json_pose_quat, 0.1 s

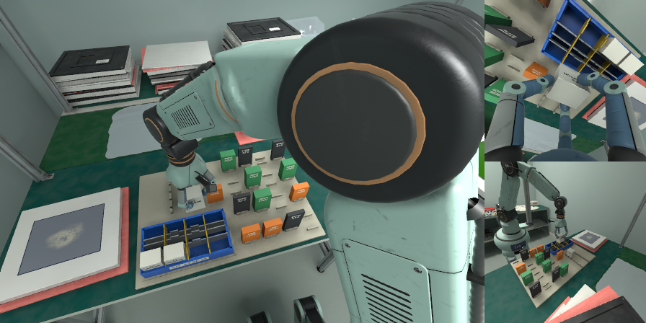R 400 232 928, 0 0 -100, -5 100 0, 42, tips 0 -28 146, 26 15 146, -25 15 146. Base. Camera 52 189 1437, 63 -17 -75, -26 -96 0
{"arm": {"position": [0.400, 0.232, 0.928], "rotation": [0.002, 0.025, -1.000, 0.000], "gripper": 0.042, "thumb": [0.000, -0.028, 0.146], "index": [0.026, 0.015, 0.146], "middle": [-0.025, 0.015, 0.146]}, "base": [0.000, 0.000, 0.000]}

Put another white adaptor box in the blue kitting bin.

{"arm": {"position": [0.345, 0.243, 0.936], "rotation": [0.008, 0.017, -1.000, 0.003], "gripper": 0.027, "thumb": [0.000, -0.022, 0.145], "index": [0.017, 0.010, 0.143], "middle": [-0.016, 0.010, 0.143]}}
